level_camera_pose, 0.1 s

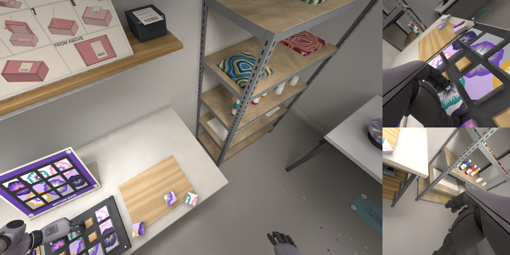R 323 774 -83, 16 99 -3, 3 3 100, 96, tips 15 -12 123, 26 105 124, 5 106 125, -16 106 122, -40 102 103. L -568 919 -15, -1 100 1, -84 0 -55, 53, tips 14 -12 124, 24 -81 126, 5 -81 126, -12 -43 56, -28 -40 51. Base. Camera 956, 0 85 53, 100 0 0
R581694229516599497503503600096t500500500i500500500m500500500r500500500l500500500 L358730246499600501416500445053t500500500i500500500m500500500r500500500l500500500 B500500500

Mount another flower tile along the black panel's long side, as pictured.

L358730246499600501416500445056t500502500i500498500m500498500l500501501
